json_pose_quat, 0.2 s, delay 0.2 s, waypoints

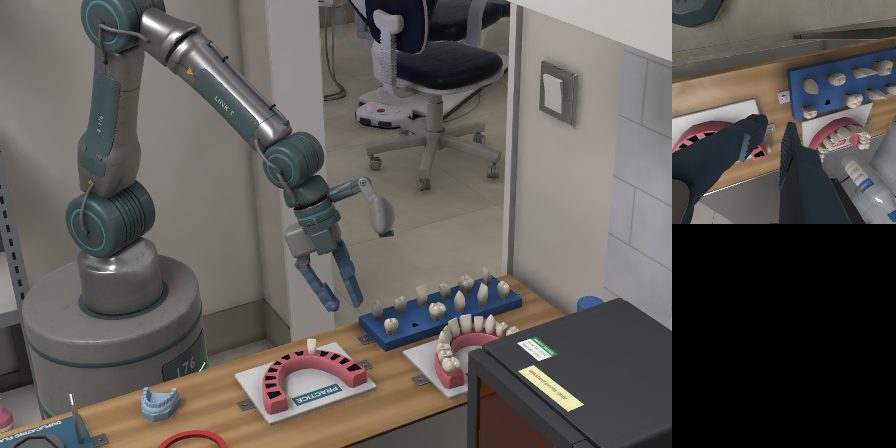R 550 -56 83, 39 -4 -92, 84 43 33, 22. Camera 1175 -1347 958, -40 80 -46, 90 43 -4
{"arm": {"position": [0.550, -0.056, 0.083], "rotation": [0.180, 0.525, 0.827, 0.087], "gripper": 0.022}}

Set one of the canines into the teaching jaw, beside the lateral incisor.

{"arm": {"position": [0.562, -0.017, 0.076], "rotation": [0.087, 0.798, 0.589, 0.092]}}
